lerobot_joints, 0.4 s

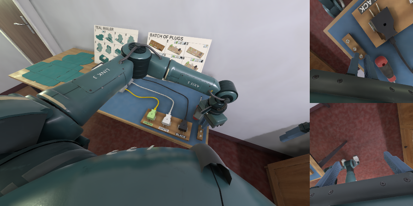R joints -31 118 17 110 109 -67 36, 400 -386 132, 0 1 -100, -14 -99 -1, 110. L joints 91 -1 -106 81 -87 74 31, 419 -84 42, 0 -1 -100, 77 63 -1, 14. Torso joints 355. Base. Head 23 49. Camera 101 30 480, 61 26 -75, 39 -92 0
{"right_j1.pos": -30.8, "right_j2.pos": 118.0, "right_j3.pos": 17.2, "right_j4.pos": 109.7, "right_j5.pos": 108.6, "right_j6.pos": -67.1, "right_j7.pos": 35.8, "right_grip.pos": 100, "left_j1.pos": 90.6, "left_j2.pos": -1.5, "left_j3.pos": -105.5, "left_j4.pos": 80.9, "left_j5.pos": -86.6, "left_j6.pos": 74.4, "left_j7.pos": 31.1, "left_grip.pos": 13, "t1.pos": 354.9, "forward.pos": 0.0, "left.pos": 0.0, "turn_left.pos": 0.0, "pan.pos": 22.9, "tilt.pos": 48.6}

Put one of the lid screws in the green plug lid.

{"right_j1.pos": -30.8, "right_j2.pos": 118.0, "right_j3.pos": 17.2, "right_j4.pos": 109.7, "right_j5.pos": 108.6, "right_j6.pos": -67.1, "right_j7.pos": 35.8, "right_grip.pos": 100, "left_j1.pos": 89.4, "left_j2.pos": -2.3, "left_j3.pos": -106.2, "left_j4.pos": 79.4, "left_j5.pos": -87.3, "left_j6.pos": 73.5, "left_j7.pos": 30.6, "left_grip.pos": 13, "t1.pos": 354.9, "forward.pos": 0.0, "left.pos": 0.0, "turn_left.pos": 0.0, "pan.pos": 22.8, "tilt.pos": 48.6}
